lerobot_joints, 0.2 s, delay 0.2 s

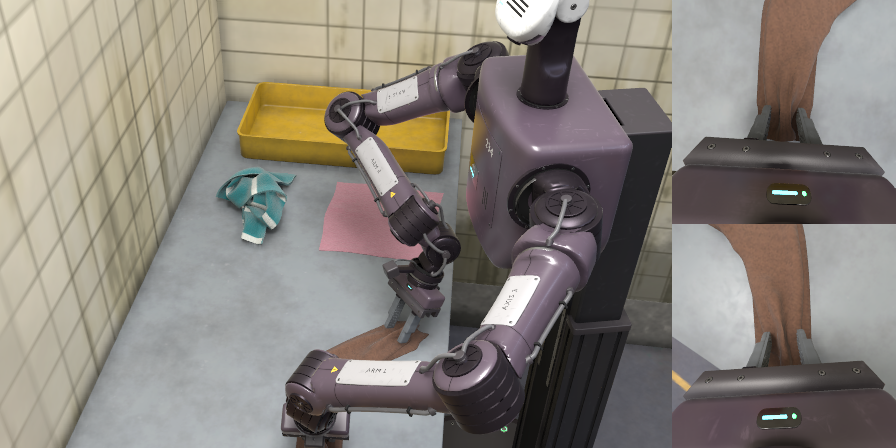R joints 60 25 -111 126 -67 -65 157, 257 -25 24, 37 17 -91, 42 -91 1, 36. L joints 81 55 -114 95 -47 13 29, 436 208 23, -7 -40 -91, -98 18 0, 36. Torso joints 792. Base. Camera 508 1128 1266, -8 -77 -64, -99 11 0
{"right_j1.pos": 59.7, "right_j2.pos": 24.8, "right_j3.pos": -111.4, "right_j4.pos": 125.7, "right_j5.pos": -66.6, "right_j6.pos": -65.4, "right_j7.pos": 157.2, "right_grip.pos": 33, "left_j1.pos": 81.3, "left_j2.pos": 55.4, "left_j3.pos": -114.4, "left_j4.pos": 95.4, "left_j5.pos": -47.1, "left_j6.pos": 13.4, "left_j7.pos": 29.0, "left_grip.pos": 33, "t1.pos": 792.4, "forward.pos": 0.0, "left.pos": 0.0, "turn_left.pos": 0.0}

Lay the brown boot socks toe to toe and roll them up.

{"right_j1.pos": 61.3, "right_j2.pos": 23.1, "right_j3.pos": -104.5, "right_j4.pos": 129.8, "right_j5.pos": -82.4, "right_j6.pos": -59.0, "right_j7.pos": 167.8, "right_grip.pos": 33, "left_j1.pos": 85.2, "left_j2.pos": 58.0, "left_j3.pos": -112.8, "left_j4.pos": 99.8, "left_j5.pos": -51.7, "left_j6.pos": 12.9, "left_j7.pos": 31.4, "left_grip.pos": 33, "t1.pos": 790.8, "forward.pos": 0.0, "left.pos": 0.0, "turn_left.pos": 0.0}
